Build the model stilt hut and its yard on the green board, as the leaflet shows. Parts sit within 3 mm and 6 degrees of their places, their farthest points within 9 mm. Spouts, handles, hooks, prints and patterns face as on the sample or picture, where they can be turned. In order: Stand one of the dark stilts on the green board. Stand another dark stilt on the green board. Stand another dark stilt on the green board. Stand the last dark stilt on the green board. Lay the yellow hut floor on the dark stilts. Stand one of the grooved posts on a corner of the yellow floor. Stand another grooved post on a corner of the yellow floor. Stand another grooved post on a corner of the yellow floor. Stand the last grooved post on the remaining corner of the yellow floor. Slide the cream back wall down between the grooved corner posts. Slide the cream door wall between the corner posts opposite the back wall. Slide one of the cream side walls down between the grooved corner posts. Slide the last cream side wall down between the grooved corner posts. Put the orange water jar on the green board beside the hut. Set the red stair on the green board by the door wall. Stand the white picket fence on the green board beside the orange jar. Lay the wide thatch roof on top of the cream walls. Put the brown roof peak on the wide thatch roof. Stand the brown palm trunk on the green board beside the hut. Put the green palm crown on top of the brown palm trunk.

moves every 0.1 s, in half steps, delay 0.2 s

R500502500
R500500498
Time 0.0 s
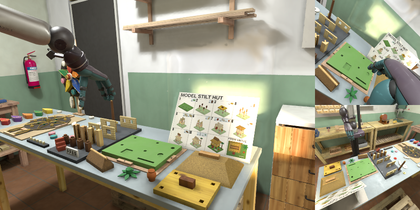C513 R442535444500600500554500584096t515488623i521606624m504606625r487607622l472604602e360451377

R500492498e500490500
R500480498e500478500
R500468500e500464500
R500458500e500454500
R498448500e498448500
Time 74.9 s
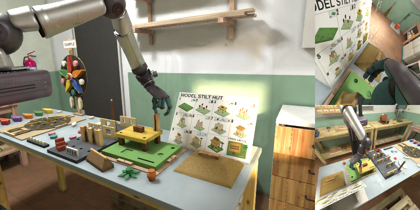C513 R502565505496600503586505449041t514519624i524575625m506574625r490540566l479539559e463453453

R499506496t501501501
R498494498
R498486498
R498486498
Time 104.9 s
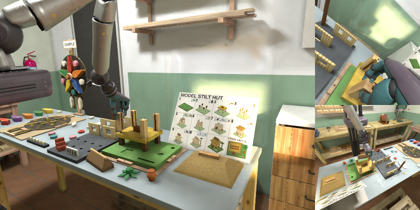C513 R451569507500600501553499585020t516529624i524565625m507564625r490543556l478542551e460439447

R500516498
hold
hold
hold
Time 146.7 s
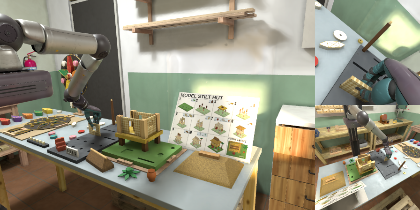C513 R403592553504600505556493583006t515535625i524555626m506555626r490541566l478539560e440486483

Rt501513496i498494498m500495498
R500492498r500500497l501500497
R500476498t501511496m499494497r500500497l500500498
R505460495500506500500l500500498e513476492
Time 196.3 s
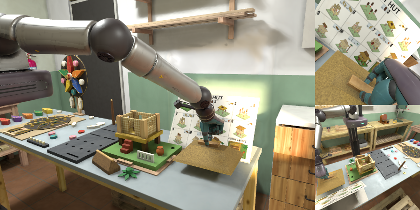C513 R548578456503600502555497583008t515530624i516561625m507545563r490542556l478542551e474479384

R426388550
R413402560
R404416567
R395430572
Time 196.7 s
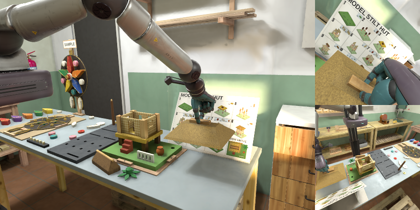C513 R539560462503600502555497583008t515530624i516561625m507545563r490542556l478542551e472461385

R390444577
R386456579
R384468580
R382474580
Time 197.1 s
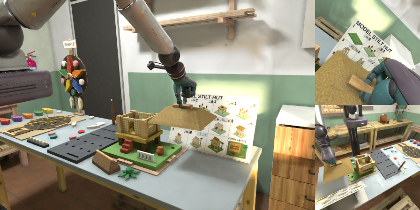C513 R520546475503600502555497583008t515530624i516561625m507545563r490542556l478542551e466435400

R382480580
R382482580
R382486580
R384494580
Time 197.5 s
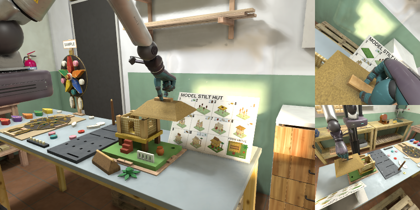C513 R503543487503600502555497583008t515530624i516561625m507545563r490542556l478542551e459423416

R384504580
R399518571
R424530552
R456532528
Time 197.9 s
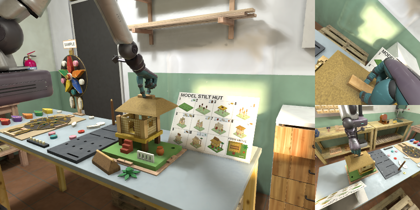C513 R483542501502600502555497583008t515530624i516561625m507545563r490542556l478542551e445415438

R478522511
R492508501500500498500
R498500500
hold
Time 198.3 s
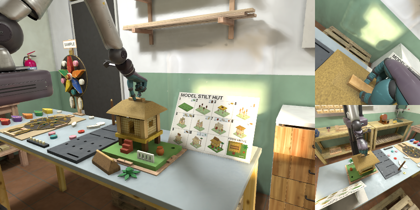C513 R473547508503600502555497583008t515530624i516561625m507545563r490542556l478542551e438417451

hold
hold
hold
R499498496
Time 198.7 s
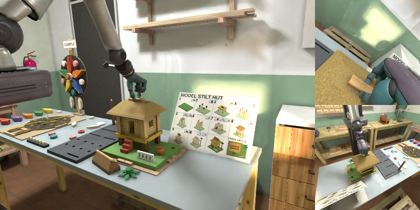C513 R473547508503600502555496583008t515530624i516561625m507545563r490542556l478542551e438417451

hold
hold
R501508496500500502500t505535483r500501500
R503518496501500504500
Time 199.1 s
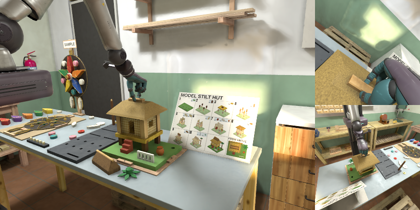C513 R473547508503600502555496583008t515530624i516561625m507545563r490542556l478542551e438417451

R503524496
R502524498
R500520498
R500518498
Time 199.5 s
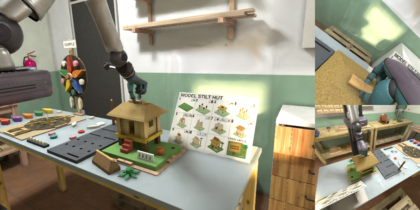C513 R474550508502600502555497583008t516530624i515561625m507545563r490543556l478542551e441419451

R500512498
R498506498
hold
hold
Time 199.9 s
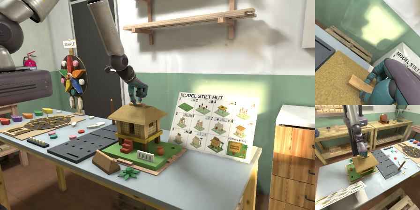C513 R474553508502600503555497583008t516530624i516561625m507545563r490543556l478542551e443422452

Rt502519494i503481493
Rt500499500i500499500
Rt500498500i500502500
Rt500496500i500504500
Rt500491500i500510500m500500502r500499502l500499501
Rt500479500i500524499m499501504r500500504l501497503
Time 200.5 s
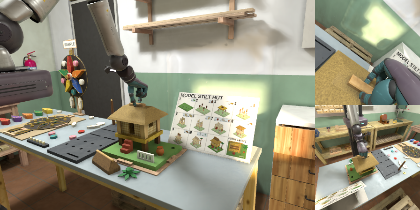C513 R474553508502600503555497583011t515528624i515563626m507545563r490543556l478542551e443422452

Rt500480500m499498508r500499504l500499504
R500496500t500487500i500513499m500498508l500499503
R500480498i500503500m500499506r500497504l500501504
R495460495500502500500m500500503r500498504l501499504
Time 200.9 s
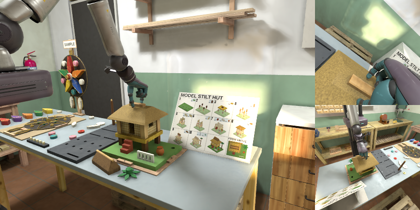C513 R474553508501600503555497583039t515511624i515584625m506545568r490543560l478540554e443422452

R473450476500504500500r500499504l501499504
R448452456500506500500m500500501r500500502
R421478432498508502500r500500502
R406504420498510502500
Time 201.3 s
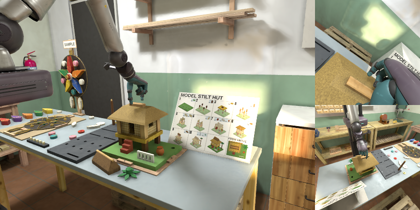C513 R473548507502600503556497583045t515506624i515587625m506543574r490540564l479539558e440418450

R399530415498510502500
R399544415498510502500
R403556416498510502500
R407566418498510502500
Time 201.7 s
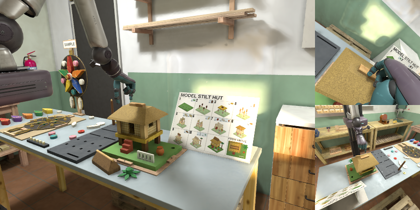C513 R459546495501600502560498580045t515506624i515587625m506544574r490540566l479539559e431411450

R416580425498510500500
R423594432498510500500
R435608444498510500500
R446618454500510502500
